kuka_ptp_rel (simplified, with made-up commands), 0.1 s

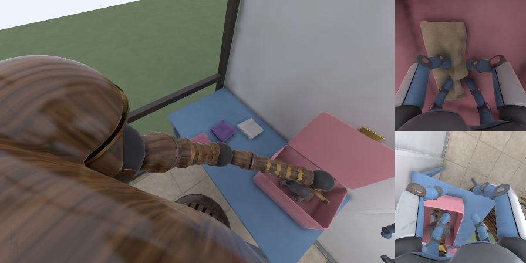R joints 102 103 -110 126 -91 67 67, 398 -580 1069, 0 0 -100, -71 71 0, 90, tips 0 -55 179, 54 0 179, 0 54 179, -54 0 179. L joints -22 39 -56 70 21 -87 102, 547 -316 819, 21 -6 -98, -86 -49 -15, 55, tips 0 35 176, 42 0 178, 1 -39 177, -36 -1 176. Torso joints 460. Base. Head 35 58. Camera 90 34 1686, 43 31 -85, 57 -82 0

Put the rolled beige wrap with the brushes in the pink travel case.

R: GRIP(89.4)
L: PTP_REL {A1 -0.11, A2 -0.14, A3 0.20, A4 0.02, A5 0.19, A6 -0.21, A7 0.24}
L: GRIP(80.2)
L: SET_thumb({thumb_x 0.0, thumb_y 1.9, thumb_z 1.1})
L: SET_middle({middle_x 0.4, middle_y -1.3, middle_z 0.9})
L: SET_ring({ring_x -1.6, ring_y 0.5, ring_z 1.1})
